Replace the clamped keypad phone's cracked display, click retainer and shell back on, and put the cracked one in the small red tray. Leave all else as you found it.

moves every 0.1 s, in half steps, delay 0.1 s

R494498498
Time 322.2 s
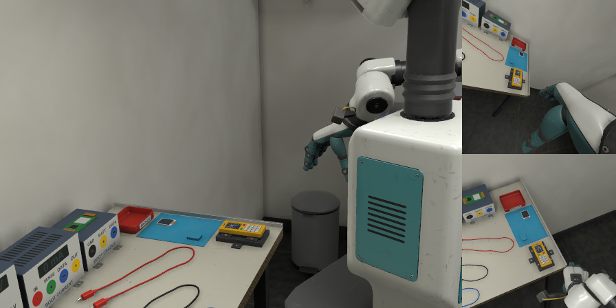C520 R551621541500600500431500572096t515488623i521606624m504606625r487607622l472604602e646558520

B500499502
B500495506
B500490512
B500485518
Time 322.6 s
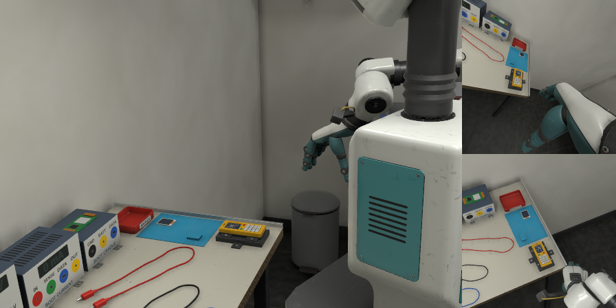C520 R550621542500600500430500571096t515488623i521606624m504606625r487607622l472604602e646559522

B500480524
B501475529
B501471534
B501467540
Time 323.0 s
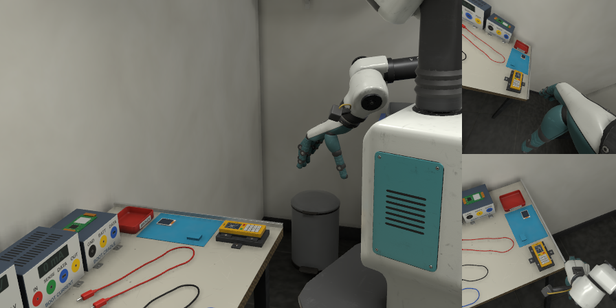C520 R547621547500600500425500566096t515488623i521606624m504606625r487607622l472604602e644559533

B502464545
B502460549
B502457552
B502454555
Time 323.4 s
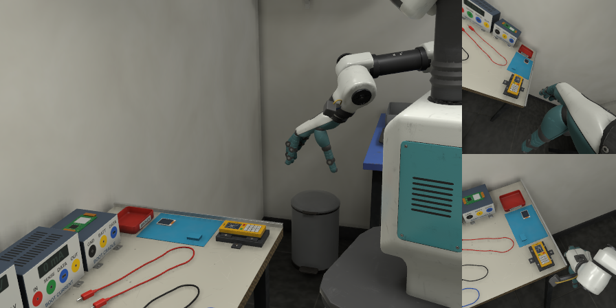C520 R541621557500600500415500553096t515488623i521606624m504606625r487607622l472604602e638559560

B503451559
B503450561
B503448563
B503447564
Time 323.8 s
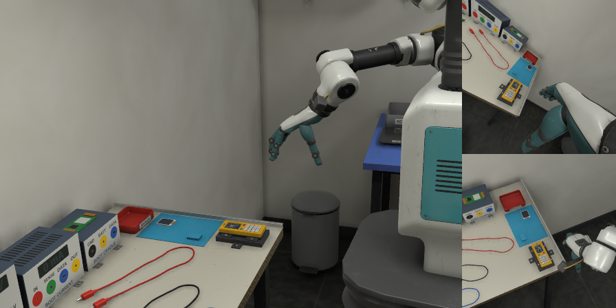C520 R532621567500600500407500537096t515488623i521606624m504606625r487607622l472604602e627559587

B503446565
B503448564
B503448564
B503448563
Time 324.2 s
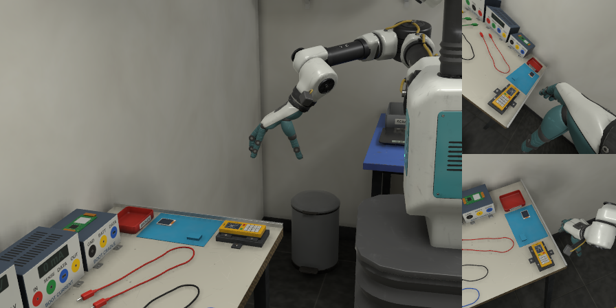C520 R520621576500600500402500519096t515488623i521606624m504606625r487607622l472604602e610559613

B503450560
B503452558
B503454556
B502458551
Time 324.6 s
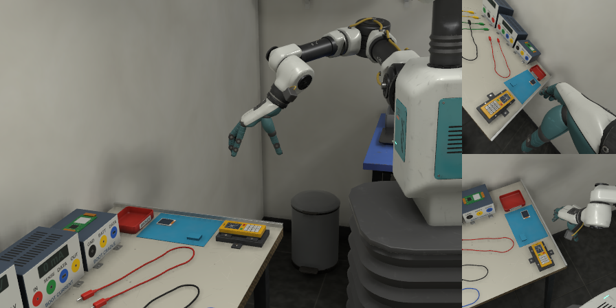C520 R508621582500600500400500502096t515488623i521606624m504606625r487607622l472604602e590559634

B502461548
B501464544
B501468538
B501472534
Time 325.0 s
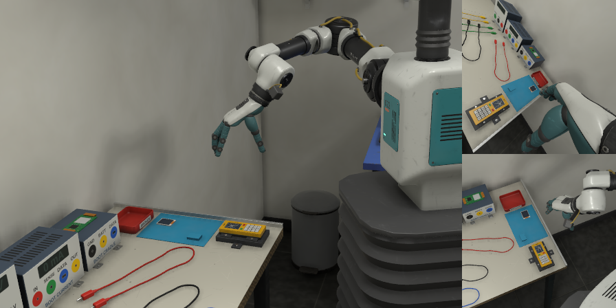C520 R499621585500600500401500490096t515488623i521606624m504606625r487607622l472604602e576559645

B501477529
B500482522
B500486516
B500491511
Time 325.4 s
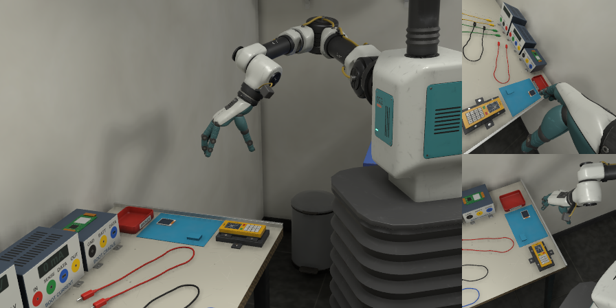C520 R493622586500600500402500482096t515488623i521606624m504606625r487607622l472604602e564559653

hold
hold
hold
hold
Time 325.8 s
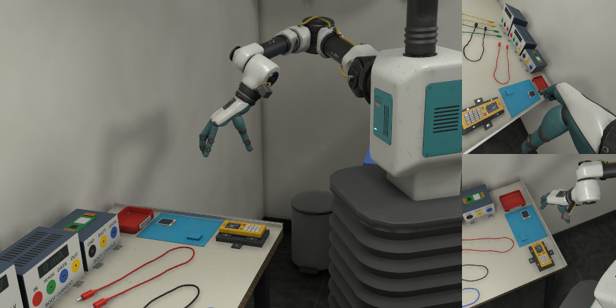C520 R492621586500600500402500481096t515488623i521606624m504606625r487607622l472604602e561559654

hold
hold
hold
hold
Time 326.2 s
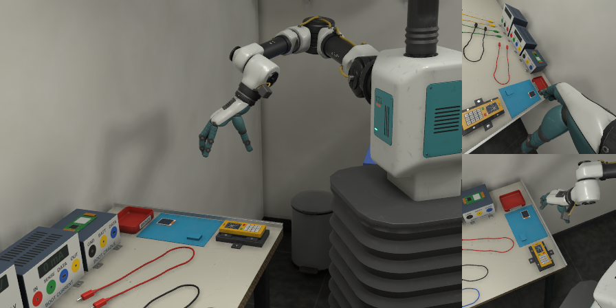C520 R492621586500600500402500481096t515488623i521606624m504606625r487607622l472604602e561559654

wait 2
Ri501500500r500494501l500499500
Ri502500500m501500500r500467498l502482507
Rm502500500r502438474l505451500
Ri502500500m502500500r502444453l507437475
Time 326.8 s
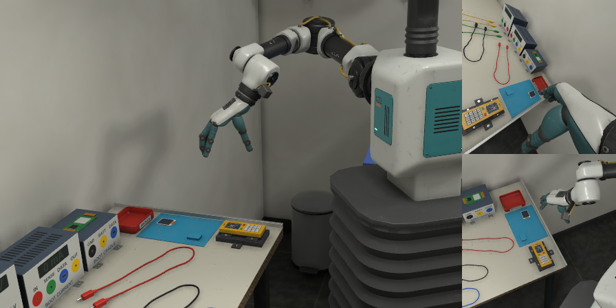C520 R492621586500600500402500481096t515488623i522605624m504606625r487596623l472600604e561559654

Rr503468451l505455455
Rr502492471l503483458
Rr500499490l500499479
Rl501500496
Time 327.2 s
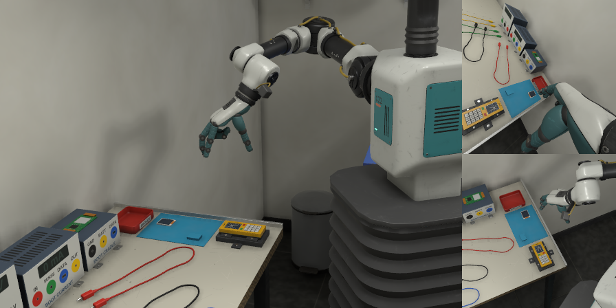C520 R492621586500600500402500481096t515488623i524605624m506606625r490539571l478538564e561559654

R498498495r500501496l501500497
R498500495498504499500r500500498l501500498
R495504496493512497500r500500498e500528504
R495508496489520495500r500500499l500501499e499548508
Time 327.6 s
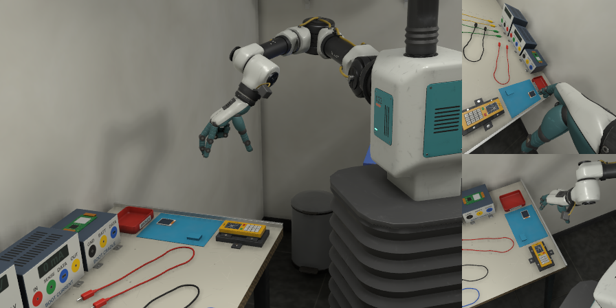C520 R492622586500600499401500483096t515488623i524605624m506606625r490540567l479538560e561561655

R493512495485528494500e499564508
R494516493480534491500e496574505
R493518491476538490500
R492514488476540490500
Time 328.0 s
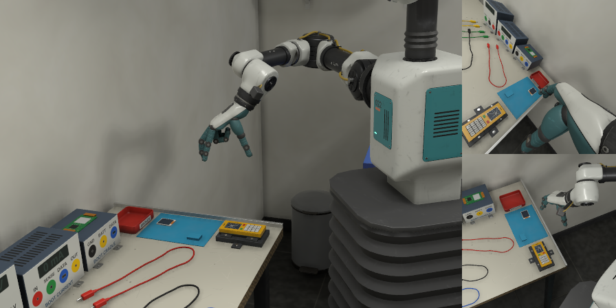C520 R491625585504599487400504501096t515488623i524605624m506606625r490540567l479539559e561573655

R494526484477540488500
R493520482479538489500
R494516482481534490500
R496514483484530491500
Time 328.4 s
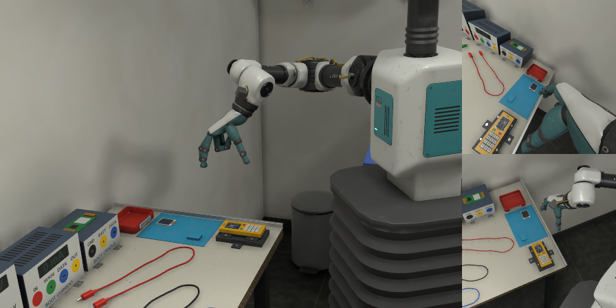C520 R489630582505594467406515530096t515488623i524605624m506606625r490540567l479539559e558595652

R498510484488522493500
R498504488493512495500
R500500494
R502498496500502500500
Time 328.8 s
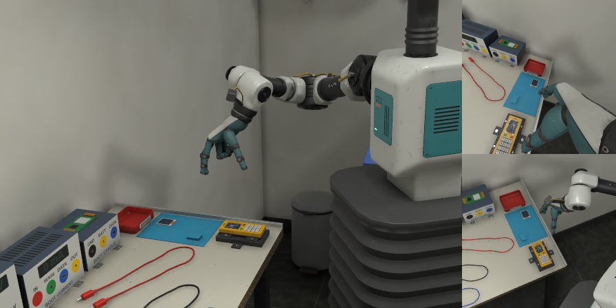C520 R489632579504591459412522541096t515488623i524605624m506606625r490540567l479539559e557602649

hold
hold
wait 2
R500496496
R499494493
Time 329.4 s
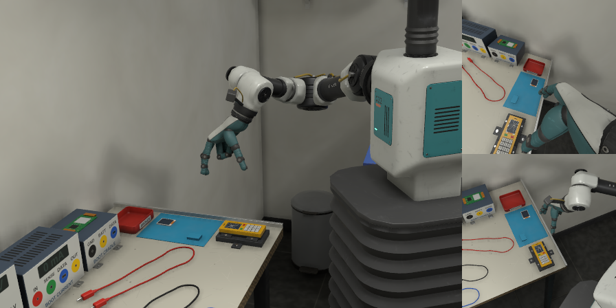C520 R489632579504591459412522542096t515488623i524605624m506606625r490540567l479539559e557602649

hold
hold
R500498496498502499500t500501500i500499500m500499500
R499498493492510499500t500512501i500485501m500488500
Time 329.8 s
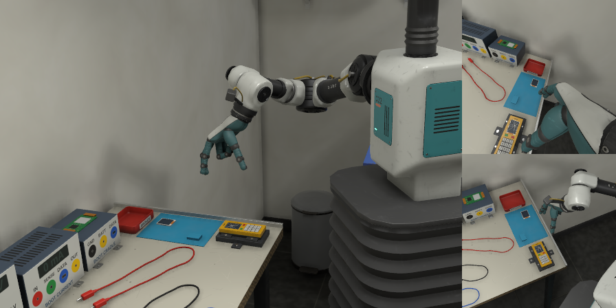C520 R489631579504591459412522542096t515488623i524605624m506606625r490540567l479539559e557603649

R497500488486520498500
R494500484477534499500t500514501i500487500m500488500
R491502479468546498500t500511500i500496500m500488500
R490502478461556494500t500505500i500495500m500490500
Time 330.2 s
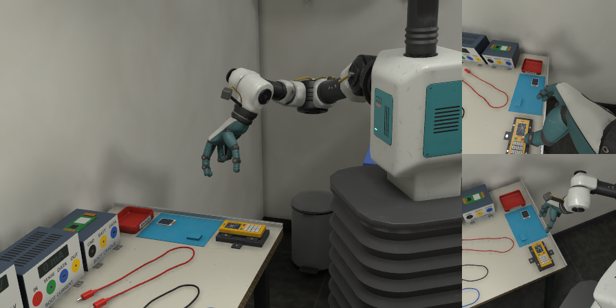C520 R487632576493583444424532557071t515504625i524589625m506591625r490540567l479539559e557605648

R486504477453566493500t500506500i500495500m500495500
R485504479447572493500t500505500i500498500r500500499
R488504482446572490500t501518499i499493500m500494499r500500497l500500499
R491506485446572488500t500505500i500497500m500496500r500500499l500499500
